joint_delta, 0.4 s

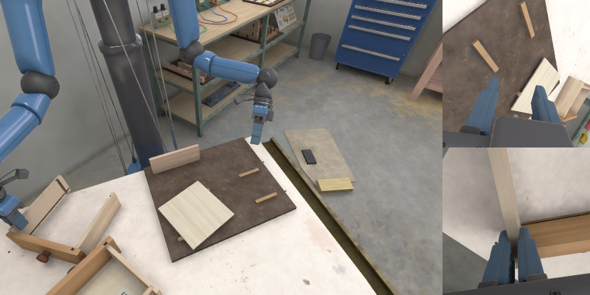R joints 31 13 75 0 -89 8, 455 -438 832, 0 -1 -100, 62 78 0, 11. L joints 36 0 92 39 -83 12, 480 334 886, 50 -41 -76, 58 -49 65, 43. Torso joints 778. Base. Camera 1039 -53 1511, -65 29 -70, 41 91 0

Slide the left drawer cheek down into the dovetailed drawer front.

R500507463501523499489 L499500501499500501500 B500500500
